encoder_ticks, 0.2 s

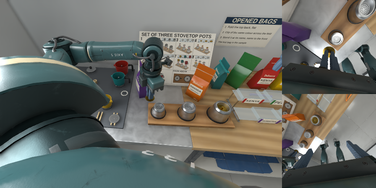R joints 121 17 -99 77 -62 97 -121, 478 -54 376, 0 0 -100, 0 -100 0, 110. L joints 59 68 -62 123 -101 95 31, 371 287 140, 1 0 -100, -36 -93 -1, 8. Torso joints 389. Base. Head 45 47. Camera 86 56 537, 48 48 -73, 71 -71 0
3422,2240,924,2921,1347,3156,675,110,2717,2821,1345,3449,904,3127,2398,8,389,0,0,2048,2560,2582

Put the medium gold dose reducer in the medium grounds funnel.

3422,2241,925,2921,1348,3156,675,110,2744,2698,1330,3392,873,3163,2404,0,389,0,0,2048,2560,2582
